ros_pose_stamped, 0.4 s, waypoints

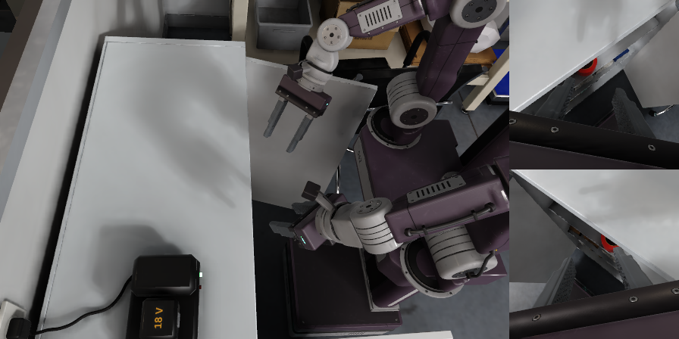R 384 -100 407, 36 43 -83, 77 -64 0, 56. L 384 102 406, 36 -42 -83, -77 -64 -1, 56. Camera 529 431 1147, -9 -51 -85, -100 4 8
right_pose: {position: {x: 0.3840, y: -0.1000, z: 0.4066}, orientation: {x: -0.867, y: -0.404, z: -0.263, w: 0.123}}
right_gripper: {position: 0.0560}
left_pose: {position: {x: 0.3836, y: 0.1017, z: 0.4061}, orientation: {x: 0.867, y: -0.406, z: 0.263, w: 0.120}}
left_gripper: {position: 0.0560}

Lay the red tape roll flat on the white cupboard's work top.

right_pose: {position: {x: 0.3835, y: -0.0996, z: 0.3049}, orientation: {x: -0.867, y: -0.404, z: -0.263, w: 0.123}}
left_pose: {position: {x: 0.3836, y: 0.1014, z: 0.3047}, orientation: {x: 0.867, y: -0.406, z: 0.263, w: 0.120}}
